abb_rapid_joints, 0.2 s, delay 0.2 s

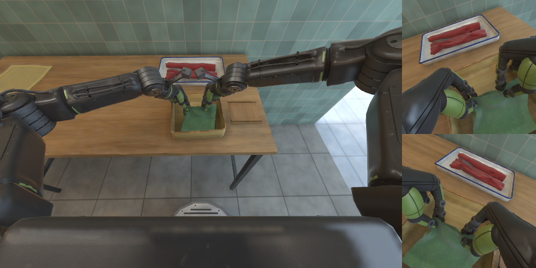R joints 102 25 -120 96 69 -39 89, 530 -16 81, -15 33 -93, 99 8 -14, 4, tips 13 30 124, 22 48 125, 6 50 125, -10 43 56, -22 42 51. L joints 77 38 -87 102 56 -61 84, 526 62 80, -11 -38 -92, -99 -7 15, 3, tips 17 -34 125, 24 -51 126, 6 -53 123, -10 -43 56, -22 -42 51. Torso joints 406. Base. Head 0 57. Camera 94 0 541, 54 0 -84, 0 -100 0
T_ROB_R: MoveAbsJ [102.0,25.2,-119.8,96.5,69.2,-38.7,88.9], vmax, fine, tool0;
T_ROB_R: g_MoveTo 4.3;
T_ROB_R: Set_thumb [12.9,29.6,124.1];
T_ROB_R: Set_index [21.8,48.2,125.0];
T_ROB_R: Set_middle [6.3,49.7,124.6];
T_ROB_R: Set_ring [-10.0,43.2,55.8];
T_ROB_R: Set_little [-21.9,41.6,50.8];
T_ROB_L: MoveAbsJ [77.4,37.7,-87.1,102.3,55.9,-60.8,83.9], vmax, fine, tool0;
T_ROB_L: g_MoveTo 2.9;
T_ROB_L: Set_thumb [16.8,-34.4,124.7];
T_ROB_L: Set_index [24.2,-51.1,125.7];
T_ROB_L: Set_middle [6.0,-53.5,122.8];
T_ROB_L: Set_ring [-10.0,-43.0,55.9];
T_ROB_L: Set_little [-21.8,-41.9,51.0];
Set_torso [406.3];
Set_base [0.0,0.0,0.0];
Set_head [-0.1,57.2];

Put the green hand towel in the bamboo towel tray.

T_ROB_R: MoveAbsJ [102.2,23.8,-121.0,93.4,72.9,-37.1,86.0], vmax, fine, tool0;
T_ROB_R: g_MoveTo 0.0;
T_ROB_R: Set_thumb [17.0,51.6,117.0];
T_ROB_R: Set_index [19.7,37.0,120.2];
T_ROB_R: Set_middle [5.4,42.1,120.5];
T_ROB_R: Set_ring [-10.2,43.4,55.7];
T_ROB_R: Set_little [-21.5,41.6,50.8];
T_ROB_L: MoveAbsJ [77.3,36.9,-86.9,99.4,57.4,-59.9,81.7], vmax, fine, tool0;
T_ROB_L: g_MoveTo 0.0;
T_ROB_L: Set_thumb [17.1,-56.4,116.4];
T_ROB_L: Set_index [21.4,-40.0,120.9];
T_ROB_L: Set_middle [6.0,-50.2,120.8];
T_ROB_L: Set_ring [-10.4,-42.6,55.9];
T_ROB_L: Set_little [-21.2,-41.1,51.2];
Set_torso [405.0];
Set_base [0.1,0.1,0.0];
